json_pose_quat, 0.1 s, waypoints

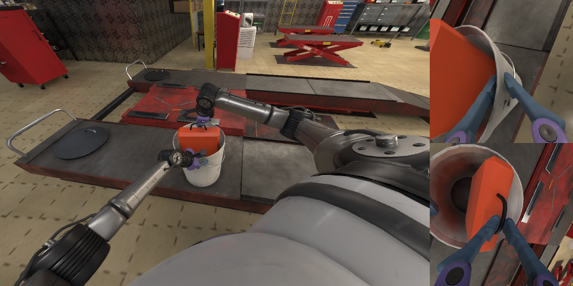R 597 -308 422, 46 -5 -89, 74 -53 41, 7. L 481 -250 295, 9 -71 -70, -96 12 -25, 4. Camera 106 -47 859, 56 -40 -72, -58 -81 0
{"right": {"position": [0.597, -0.308, 0.422], "rotation": [0.135, 0.853, 0.464, 0.197], "gripper": 0.007}, "left": {"position": [0.481, -0.250, 0.295], "rotation": [0.199, 0.572, -0.723, 0.333], "gripper": 0.004}}

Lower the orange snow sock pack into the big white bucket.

{"right": {"position": [0.596, -0.307, 0.325], "rotation": [0.141, 0.858, 0.452, 0.199], "gripper": 0.000}, "left": {"rotation": [0.197, 0.571, -0.723, 0.335], "gripper": 0.000}}
